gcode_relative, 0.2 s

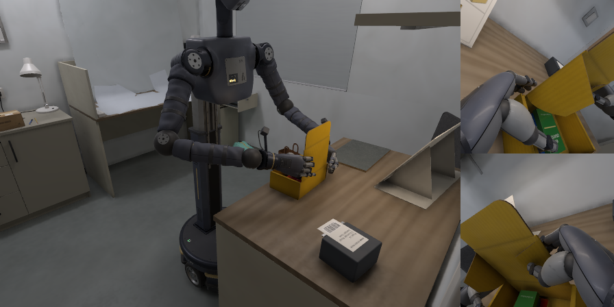R 547 -61 970, 6 94 -34, 99 -1 15, 2, tips 18 37 123, 24 55 124, 6 54 125, -12 53 121, -28 87 110. L 517 85 906, -5 -98 -17, -100 4 7, 96, tips 15 12 122, 21 -106 124, 4 -106 125, -12 -107 121, -28 -104 102. Base. Camera 1002 -909 1442, -64 63 -43, 70 71 -1

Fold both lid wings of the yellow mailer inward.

T1 G91 G1 X0.0 Y0.0 Z0.0 A0.0 B0.0 C0.0 S0.0
T1 M100 (thumb) -0.5 -1.6 1.5
T1 M100 (little) 0.2 -1.0 0.7
T2 G91 G1 X-2.1 Y-0.6 Z0.0 A0.0 B0.0 C0.0 S95.4
